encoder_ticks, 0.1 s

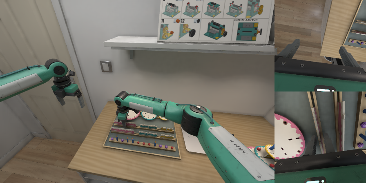R joints 80 -9 -93 62 82 -84 -19, 600 173 42, 0 0 -100, -100 0 0, 22. L joints 100 72 -90 106 96 -99 34, 528 439 236, 0 0 -100, 0 -100 0, 110. Torso joints 665. Base. Camera 144 17 616, 82 13 -55, 15 -99 0
2956,1950,990,2748,2976,1094,1831,22,3185,2868,1029,3252,3135,926,2436,110,665,0,0,2048

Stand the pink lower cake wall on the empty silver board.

2956,1950,990,2749,2976,1094,1828,22,3185,2868,1029,3251,3135,926,2436,110,665,0,0,2048
